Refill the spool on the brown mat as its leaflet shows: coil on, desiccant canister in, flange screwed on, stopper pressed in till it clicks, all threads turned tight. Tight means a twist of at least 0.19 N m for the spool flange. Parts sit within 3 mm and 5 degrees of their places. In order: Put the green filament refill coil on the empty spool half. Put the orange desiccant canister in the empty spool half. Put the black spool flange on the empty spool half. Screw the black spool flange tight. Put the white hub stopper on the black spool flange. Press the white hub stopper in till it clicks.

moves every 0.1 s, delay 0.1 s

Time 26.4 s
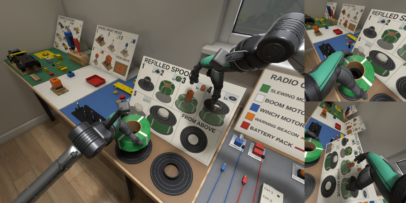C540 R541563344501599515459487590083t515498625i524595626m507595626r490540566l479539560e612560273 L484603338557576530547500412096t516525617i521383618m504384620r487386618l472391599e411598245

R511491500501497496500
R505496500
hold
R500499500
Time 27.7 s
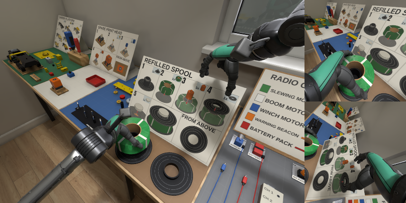C540 R547558345506598518454487588083t515498625i524595626m507595626r490540566l479539560e613557272 L483608338556577531547501412096t516525617i521383618m504384620r487386618l472391599e411599243

hold
hold
L500505500
L500512499
L500520499
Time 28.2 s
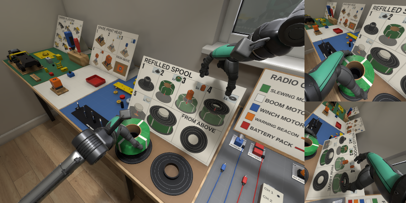C540 R547558345506598518454487588083t515498625i524595626m507595626r490540566l479539560e613557272 L483609338556577531547501412096t516525617i521383618m504384620r487386618l472391599e411599243

L500522499
L500518499
L499511499
hold
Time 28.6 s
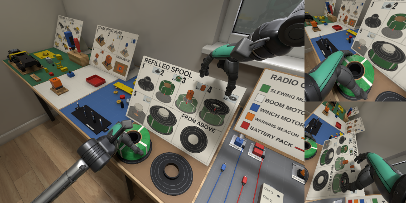C540 R547558345506598518454487588083t515498625i524595626m507595626r490540566l479539560e614557272 L483618338556577531547501412096t516525617i521383618m504384620r487386618l472391599e411600239

hold
L500498499
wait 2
Rt500499500i499502500m499494499
Rt500496500i496505500m498476492
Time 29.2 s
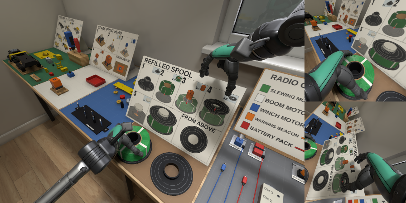C540 R547558345506598518454487588083t515498625i524595626m507595626r490540566l479539560e613557272 L483619338556577531547501412096t516525617i521383618m504384620r487386618l472391599e411600239

Rt500492499i493508499m499456472
Rt500491498i493507498m500458457
Ri495504498m504476461
Rm501493478
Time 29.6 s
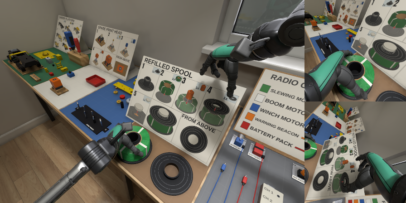C540 R547558345506598518454487588072t515491624i517604624m505551598r490540566l479539560e613557272 L483619338556577531547501412096t516525617i521383618m504384620r487386618l472391599e411600239

Rt500499500m500499491
hold
hold
R504498503500500499500t500511501i500495500 L500501500t499484506i499514505m500509502r501507502
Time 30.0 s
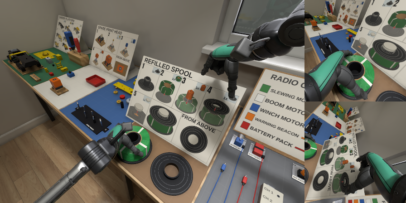C540 R547558345506598518454487588071t515487623i515601625m506544575r490540566l479539560e613557272 L483619338556577531547501412096t516525617i521383618m504384620r487386618l472391599e411600239

R509495507501499498500t500512501i500490500 Lt499500500i500500501m500500501r500500501
R516492512501497497500t500511501i500491500 L500501499t499501499i500499499m500499499r500499499l500499499
R522491517501496496500t500511500 Lt498501499i500499499m500499499r500499499l500498498
R527491522501496494500t500513500i500493499 L500501500t500502498i500500499m500499498r500499498l500497498
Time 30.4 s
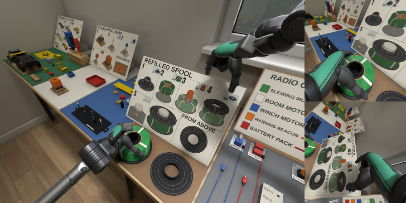C540 R551556348508598519452488587054t515499624i515591626m506544574r490540566l479539560e614556272 L483619338556577531547501412096t518526616i521380617m504381619r487384618l472391599e412601239

R530492524502495493500t500512500i500490500 L500499500t499503498i500499499m500498498r500498498l500497498
R532496525502494493500t500512500i500489500 L500493500t495507493i500493493m500492492r501488490l499490491
R534501525503494493500t500511500i500489500 L498485500t495510489i500489489m500489490r501485488l498489489e495496505
R534510524504493494500t500509500i500488500 L492479498502501501500t498507492i500492493r500489490
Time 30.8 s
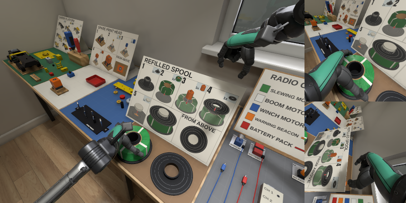C540 R563553358516596521445491583034t515514624i515581626m506544574r490540566l479539560e613554273 L483619338556577531547501412096t516531613i521378614m504378615r487379614l471385595e412601239

R533518522505491495500t500508500i500487500 L482478495504503502500t501502497m500496497r500496496l499494494
R530526519505490496500t500509500i500494500 L467483490506505503500
R527532516505491496500t500502500i500496500 L456488487508506503500
R522536514505492497500t501510498i502487497m500500499r500501499l500500499e507505486 L450490485509507503500
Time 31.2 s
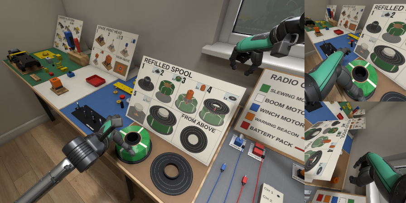C540 R577560368520594529435491575016t515525625i515567626m506544574r490540566l479539560e615555270 L476611336555577533544507410096t515537605i521370607m504369608r487369604l470376584e403596237

R520537514505493496500t500501500i500497500m500499500r500501500l500501500 L449490485509507503500
R517539515504495496500t500507498i500493498m500500499 L453491486509507503500
R514541515503497495500t501516495i502486495m500500497r500500497l500500498 L460494488508506503500e468452475
R511542515502498494500t499499501i499503501m500500501r500499500l500499500 L474500493506505503500
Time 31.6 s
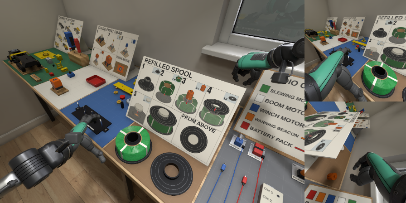C539 R586575375522590537427490567007t515530624i516560625m506543574r490541566l479540559e617559266 L456607330554575537534521408096t515537606i521370607m504369608r488369604l470376585e385579222

R509542514501499494500t499494502m500500502 L487507497504504502500
R508543514501500494500m500500502r500500502 L495507499
R507543514502500494500
R506540513502500494500 L500500500
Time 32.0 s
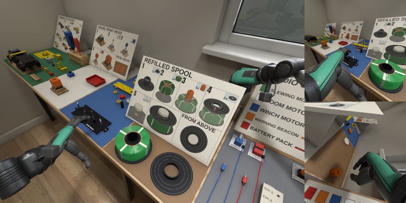C540 R591593381529588539425495566008t515531624i515562626m506544575r490540566l478539559e614564267 L449608327554574539528528408096t515537606i521370607m504369608r488369604l470376585e380570217

R505536512501500495500
R503527509501500496500
R501516505
R501507502501500499500 L500499499501500500500
